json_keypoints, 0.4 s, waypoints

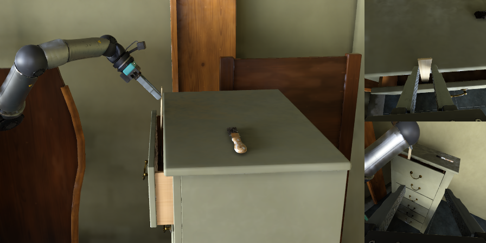R 224 -66 1476, 42 86 -29, 91 -40 14, 80. L 351 554 1381, 51 45 -73, 71 -71 6, 24. Camera 1401 -460 1773, -64 70 -32, 74 68 -2
{"right": {"points": [173.6, -169.5, 1510.9, 178.7, -46.5, 1469.1, 269.4, -86.3, 1482.8]}, "left": {"points": [289.6, 499.0, 1468.3, 366.8, 538.0, 1382.2, 335.7, 569.1, 1379.7]}}

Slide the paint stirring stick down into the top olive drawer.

{"right": {"points": [173.3, -169.7, 1510.9, 178.4, -46.7, 1469.1, 269.1, -86.5, 1482.8]}, "left": {"points": [289.3, 498.4, 1448.0, 358.2, 545.6, 1361.1, 343.6, 560.2, 1359.9]}}
